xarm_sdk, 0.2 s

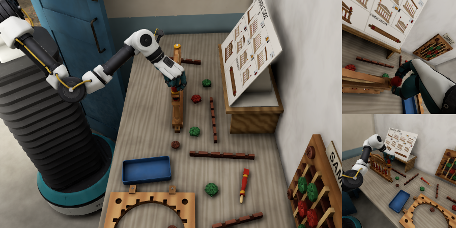R 459 -541 242, -1 0 -100, 56 -83 0, 26, tips 17 24 124, 24 65 125, 6 65 125, -10 40 62, -21 39 56. Base. Camera 13 -1303 1024, 33 60 -73, 84 -54 -6
arm.set_servo_cartesian([459.2, -541.1, 242.0, 180.0, 0.5, 34.0])
arm.set_gripper_position(229)
arm.move_thumb(16.5, 24.2, 124.4)
arm.move_index(23.8, 65.4, 125.1)
arm.move_middle(6.1, 64.8, 124.7)
arm.move_ring(-9.7, 40.1, 62.0)
arm.move_little(-20.6, 39.2, 55.6)
base.move(0.0, 0.0, 0.0)

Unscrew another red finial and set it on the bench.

arm.set_servo_cartesian([458.8, -539.9, 242.0, 179.8, 0.0, 63.0])
arm.set_gripper_position(93)
arm.move_thumb(15.5, 33.2, 122.4)
arm.move_index(22.8, 60.4, 124.0)
arm.move_middle(6.1, 61.8, 123.7)
arm.move_ring(-9.7, 40.1, 59.0)
arm.move_little(-20.6, 39.2, 53.6)
base.move(-0.1, 0.0, 0.0)
